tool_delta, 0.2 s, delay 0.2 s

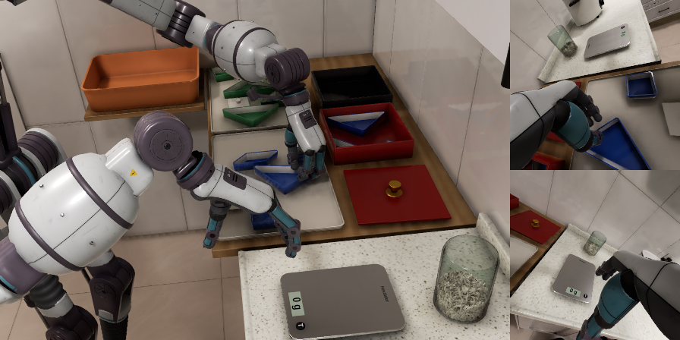R -49 661 717, 0 100 0, 99 0 -10, 119, tips 21 -14 152, 30 130 154, 6 130 155. L 63 802 1124, -12 98 16, -57 -20 79, 18, tips 21 -38 153, 34 -77 155, 9 -77 154. Base. Camera 864, -4 58 81, 100 6 0

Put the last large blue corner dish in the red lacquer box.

R500500500t500500500i500500500 L508498502499500495499t500501500m500500500 B500500500
